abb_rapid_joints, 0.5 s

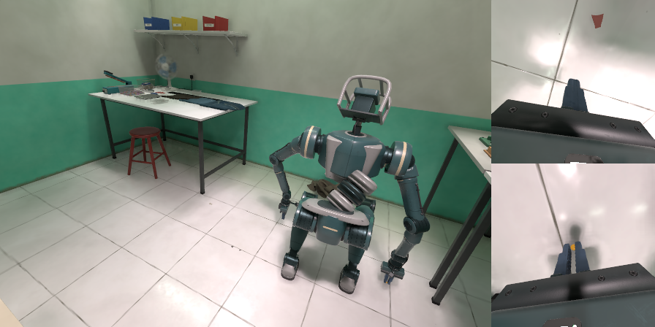R joints -22 27 -26 48 38 -19 -1, 55 -378 29, 1 0 -100, 1 100 0, 9. L joints 34 44 -116 70 39 -23 -13, 218 340 102, 0 0 -100, -100 -9 0, 0. Torso joints 16. Base. Camera -1219 -2 1233, 81 39 -43, 45 -89 5
T_ROB_R: MoveAbsJ [-21.6,27.0,-26.0,48.0,38.3,-19.4,-1.3], vmax, fine, tool0;
T_ROB_R: g_MoveTo 9.5;
T_ROB_L: MoveAbsJ [34.1,44.3,-116.5,70.2,38.9,-22.6,-12.5], vmax, fine, tool0;
T_ROB_L: g_MoveTo 0.0;
Set_torso [16.4];
Set_base [0.0,0.0,0.0];

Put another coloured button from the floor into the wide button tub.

T_ROB_R: MoveAbsJ [-21.6,27.0,-26.0,48.0,38.3,-19.5,-1.3], vmax, fine, tool0;
T_ROB_R: g_MoveTo 9.1;
T_ROB_L: MoveAbsJ [34.2,44.2,-116.5,70.2,39.0,-22.7,-12.5], vmax, fine, tool0;
Set_base [-76.8,79.8,2.0];
